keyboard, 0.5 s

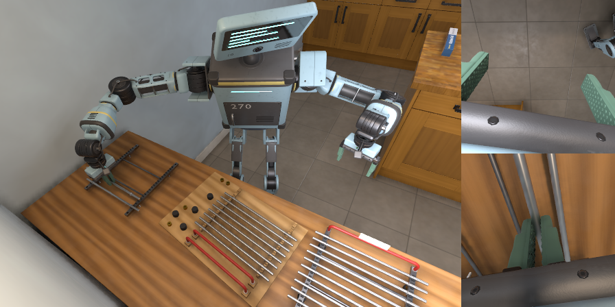R -599 862 713, 0 100 0, -53 0 -85, 9. L 418 775 665, 0 100 1, -70 -1 72, 110. Base. Camera 1754, -5 71 70, 100 8 0

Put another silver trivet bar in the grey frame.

R> d3 f49 s3 x9
